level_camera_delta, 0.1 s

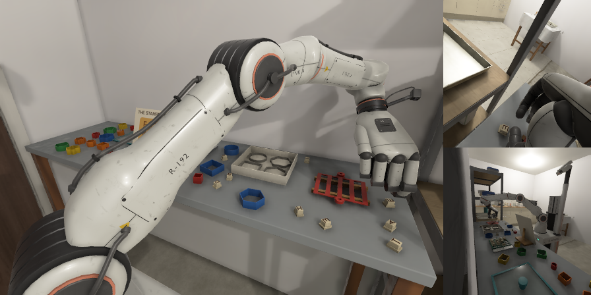R 404 321 462, 13 99 -3, -18 -1 -98, 8, tips 24 45 154, 25 88 157, 9 62 105, -14 57 94, -30 55 85. Base. Camera 1189, -1 39 92, 100 2 0

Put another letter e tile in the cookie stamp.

R506517499500501500501t500500500i500499500m500500500r500501499l501500500 B500500500
